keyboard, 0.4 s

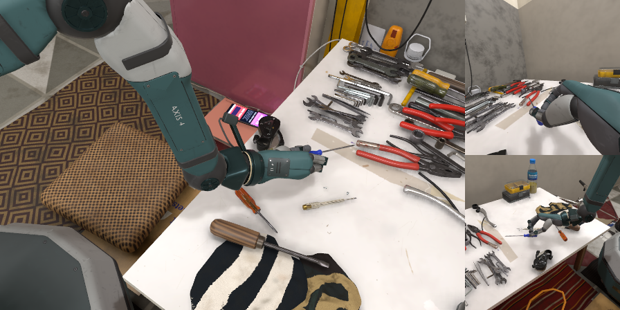R 148 638 534, 46 61 65, 88 -24 -40, 0, tips 30 47 122, 18 60 107, 4 48 120. Camera 1086, 0 76 64, 100 0 0

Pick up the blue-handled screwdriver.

> a7 f1 w8 i27 e11 j13
